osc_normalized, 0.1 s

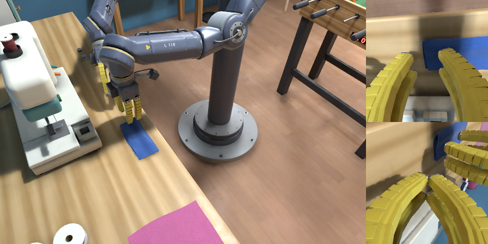R 705 -7 819, 42 66 -63, 33 53 78, 0. L 719 98 807, -2 -6 -100, 26 96 -7, 35. Camera 1055 633 1445, -49 -45 -75, -67 74 0

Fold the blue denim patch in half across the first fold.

[0.000, 0.000, 0.000, 0.000, 0.000, 0.000, 1.00, -0.007, 0.002, -0.056, 0.001, 0.001, -0.011, 0.39]
